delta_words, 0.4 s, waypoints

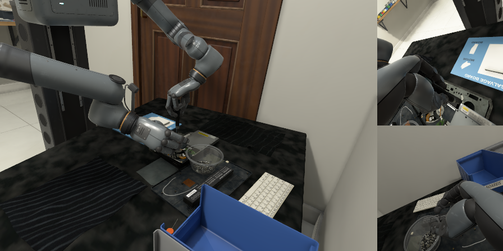R -1 325 571, 72 50 48, 56 -1 -83, 9, tips 17 29 123, 25 64 125, 6 44 75, -13 40 67. L -17 328 782, 1 100 1, 93 -1 36, 8, tips 16 -34 123, 25 -59 124, 6 -59 124, -14 -43 56. Base. Camera 960, 3 44 90, 100 -7 0

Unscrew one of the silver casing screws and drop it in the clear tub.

R right 0 close 1t500500500i500500500m500499500r500501500 L right 1 up 1 tipaway 1 cw 51 tipright 1 close 8t507463481i498520491m500519489r500500500 B500500500
